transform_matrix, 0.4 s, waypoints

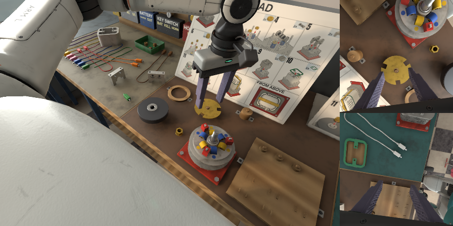R 363 -220 992, 0 0 -100, -100 1 0, 70. L 470 155 907, 0 0 -100, -85 53 0, 61. Base. Camera 130 47 1252, 50 39 -77, 61 -79 0
right matrix: -0.006 -1.000 -0.002 0.363 -1.000 0.006 0.000 -0.220 0.000 0.002 -1.000 0.992; gripper: 0.070
left matrix: -0.528 -0.849 0.001 0.470 -0.849 0.528 0.002 0.155 -0.002 0.001 -1.000 0.907; gripper: 0.061
base: 0.000 0.000 0.000

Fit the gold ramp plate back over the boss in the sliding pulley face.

right matrix: -0.010 -1.000 -0.002 0.363 -1.000 0.010 0.000 -0.219 0.000 0.002 -1.000 0.992
left matrix: -0.532 -0.846 0.004 0.469 -0.846 0.532 0.004 0.155 -0.005 -0.001 -1.000 0.904; gripper: 0.104
